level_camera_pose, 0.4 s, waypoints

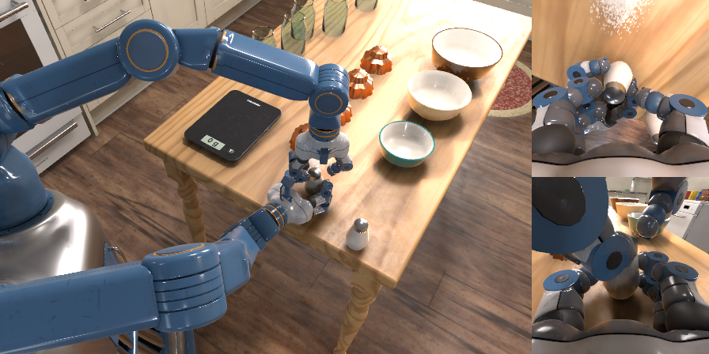R 99 770 600, 69 10 72, 72 0 -69, 36, tips 0 -30 115, 17 26 116, -14 32 118. L 108 720 603, 0 100 0, 100 0 0, 35, tips 0 29 108, 16 -29 110, -17 -29 109. Camera 1564, -1 78 63, 100 1 0
R525692400569510572572500431036t500500500i500500500m500500500 L527680401500600500600500500035t500500500i500500500m500500500

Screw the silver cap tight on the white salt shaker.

R534692401569510571572500430022t500519491i498486495m499482493 L525659400499600500600501499050t500508500i500492500m502494501
